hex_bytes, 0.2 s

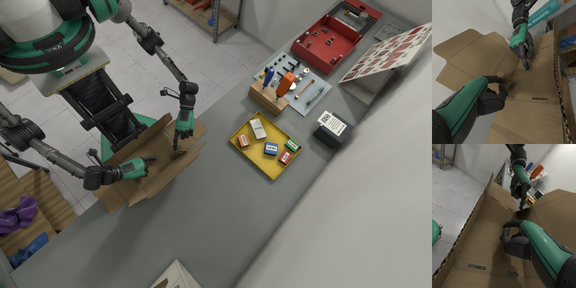R -267 850 225, 9 99 6, 84 -11 53, 0, tips 33 78 94, 29 110 121, 5 41 64, -9 38 59, -22 38 54. L -108 826 363, -5 95 -32, 11 32 94, 0, tips 33 -78 94, 29 -112 121, 6 -40 64, -10 -38 58, -22 -37 54. Base. Camera 1673, 5 92 38, 100 -6 0

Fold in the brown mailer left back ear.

800800800800800800FFF800800800800800800800800800800800800800800800800800800800800800FFF800800800800800800800800800800800800800800800800800800
